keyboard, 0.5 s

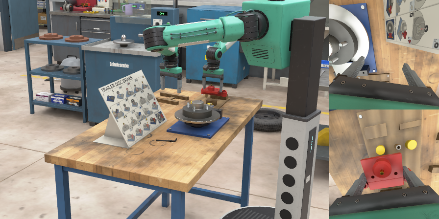R 280 703 2594, -1 100 0, -91 -1 41, 90. L 36 638 2348, 1 100 1, -77 0 64, 98. Base. Camera 806, 0 30 95, 100 0 0

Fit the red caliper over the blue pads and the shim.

R> a27 r30 s111 x10 L> a1 s1
